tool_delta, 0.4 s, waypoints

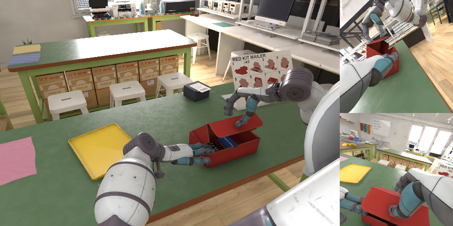R 245 486 753, -38 93 -1, -39 -16 91, 50, tips 23 24 153, 30 94 155, 6 95 154. L 62 661 640, 24 96 15, -80 28 -52, 36, tips 73 -128 91, 37 -179 117, 7 -189 126. Base. Camera 685, 0 53 85, 100 1 0

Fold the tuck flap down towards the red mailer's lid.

R488509533500500500506t498494500i500500500 L500504506495500500485t500500500i502510510m499505506 B500500500
